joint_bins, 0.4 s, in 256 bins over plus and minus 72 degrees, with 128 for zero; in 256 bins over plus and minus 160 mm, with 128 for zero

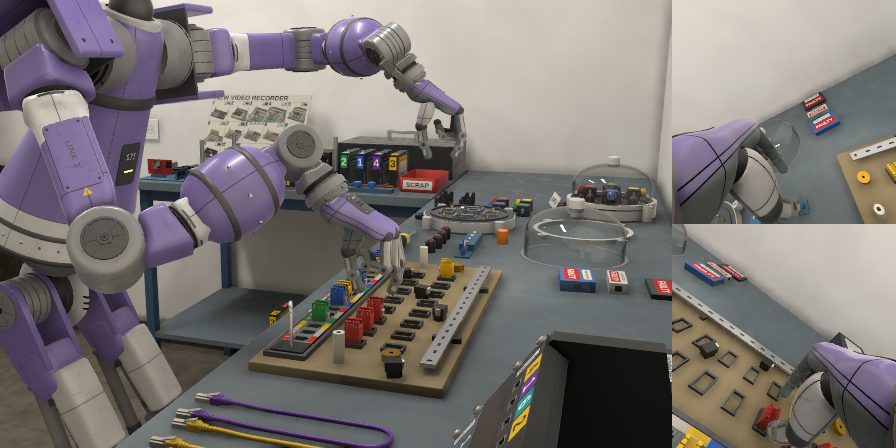R joints 49 22 -41 113 9 -89 44, 505 -77 70, 6 0 -100, 100 1 6, 19, tips 15 23 124, 15 71 126, 7 44 74, -10 40 66. L joints 118 71 -96 114 60 -71 62, 516 319 219, 0 0 -100, -97 -25 0, 19, tips 15 -23 125, 15 -70 125, 6 -43 74, -10 -40 66. Torso joints 471. Base. Camera 797 -1075 384, -32 92 -21, 94 33 0

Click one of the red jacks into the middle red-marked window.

126 128 126 125 124 131 129 51 128 128 128 128 128 128 128 128 128 128 128 128 128 128 128 128 128 128 128 51 128 128 128 128 128 128 128 128 128 128 128 128 128 128 128 128
